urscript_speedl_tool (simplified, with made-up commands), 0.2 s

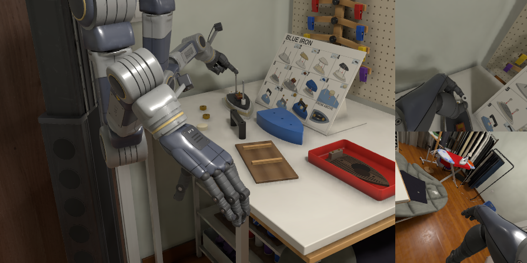R 4 401 617, 0 100 0, 88 0 -48, 96, tips 15 -12 123, 21 106 124, 4 106 125, -13 107 122, -28 104 102. L 121 487 1665, 76 65 5, 16 -11 -98, 2, tips 15 -35 125, 16 -61 126, 7 -44 66, -10 -41 58, -21 -41 53. Base. Camera 1441, -2 41 91, 100 4 0

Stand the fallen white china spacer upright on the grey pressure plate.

right: speedl(in_tool([0.000, 0.000, 0.000, 0.00, 0.00, 0.00]), a=5)
right: rq_move(0)
right: set_thumb([0.000, 0.000, 0.000])
right: set_index([0.000, 0.000, 0.000])
right: set_middle([0.000, 0.000, 0.000])
right: set_ring([0.000, 0.000, 0.000])
right: set_little([0.000, 0.000, 0.000])
left: speedl(in_tool([-0.005, -0.002, 0.004, 0.00, 0.00, 0.00]), a=5)
left: rq_move(255)
left: set_thumb([0.000, 0.000, 0.000])
left: set_index([0.000, 0.000, 0.000])
left: set_middle([0.000, 0.000, 0.000])
left: set_ring([0.000, 0.000, 0.000])
left: set_little([0.000, 0.000, 0.000])
set_base([0.000, 0.000, 0.00])
